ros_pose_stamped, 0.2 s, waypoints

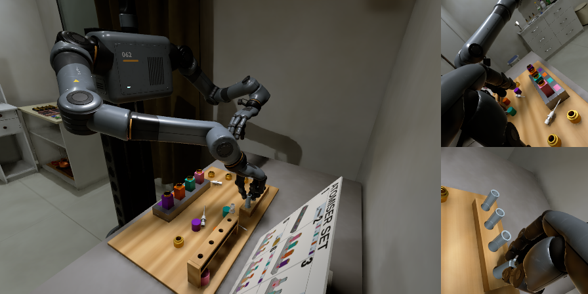R 634 18 80, 1 0 -100, 50 86 0, 8, tips 17 33 123, 25 58 125, 6 58 124, -13 40 62. L 447 193 181, 5 -34 -94, -12 93 -35, 96, tips 17 13 122, 29 -106 123, 6 -107 125, -18 -107 121. Camera 925 -482 493, -58 70 -40, 76 65 4
right_pose: {position: {x: 0.6342, y: 0.0179, z: 0.0803}, orientation: {x: 0.261, y: 0.965, z: 0.000, w: 0.003}}
right_gripper: {position: 0.0083}
right_thumb: {thumb_x: 0.0167, thumb_y: 0.0335, thumb_z: 0.1233}
right_index: {index_x: 0.0245, index_y: 0.0583, index_z: 0.1248}
right_middle: {middle_x: 0.0056, middle_y: 0.0584, middle_z: 0.1242}
right_ring: {ring_x: -0.0132, ring_y: 0.0405, ring_z: 0.0622}
left_pose: {position: {x: 0.4472, y: 0.1927, z: 0.1814}, orientation: {x: -0.064, y: 0.982, z: -0.176, w: 0.016}}
left_gripper: {position: 0.0960}
left_thumb: {thumb_x: 0.0169, thumb_y: 0.0127, thumb_z: 0.1220}
left_index: {index_x: 0.0291, index_y: -0.1060, index_z: 0.1235}
left_middle: {middle_x: 0.0056, middle_y: -0.1070, middle_z: 0.1246}
left_ring: {ring_x: -0.0180, ring_y: -0.1070, ring_z: 0.1210}

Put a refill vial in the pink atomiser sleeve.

right_pose: {position: {x: 0.6344, y: 0.0179, z: 0.0852}, orientation: {x: 0.261, y: 0.965, z: 0.000, w: 0.004}}
right_gripper: {position: 0.0000}
right_thumb: {thumb_x: 0.0188, thumb_y: 0.0546, thumb_z: 0.1153}
right_index: {index_x: 0.0235, index_y: 0.0466, index_z: 0.1201}
right_middle: {middle_x: 0.0056, middle_y: 0.0503, middle_z: 0.1204}
right_ring: {ring_x: -0.0132, ring_y: 0.0405, ring_z: 0.0592}
left_pose: {position: {x: 0.4472, y: 0.1926, z: 0.1814}, orientation: {x: -0.064, y: 0.982, z: -0.176, w: 0.016}}
left_thumb: {thumb_x: 0.0168, thumb_y: 0.0126, thumb_z: 0.1220}
left_middle: {middle_x: 0.0056, middle_y: -0.1069, middle_z: 0.1246}
